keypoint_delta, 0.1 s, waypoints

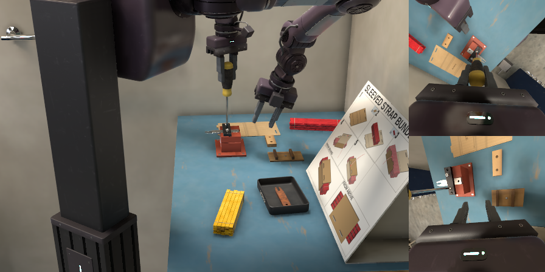R 158 589 1457, -32 93 20, 95 32 1, 40. L 54 467 1501, 0 100 0, -83 0 -55, 29. Base. Camera 707, -1 40 92, 100 2 0

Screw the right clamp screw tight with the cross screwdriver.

R500500500 L500500500541500507461500493 B500500500
